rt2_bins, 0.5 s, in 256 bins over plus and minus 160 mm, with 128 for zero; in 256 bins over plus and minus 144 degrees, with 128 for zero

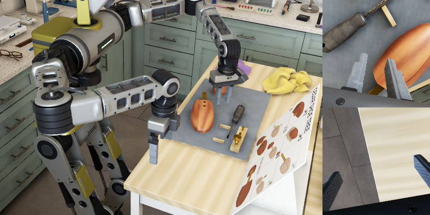R 398 -233 159, 0 0 -100, 0 100 0, 110. L 482 197 92, 0 0 -100, -76 -65 0, 28. Base. Camera 684 -1082 876, -27 79 -55, 94 35 4

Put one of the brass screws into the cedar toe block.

0 128 128 128 128 128 128 0 200 80 115 128 128 154 190 128 128 128
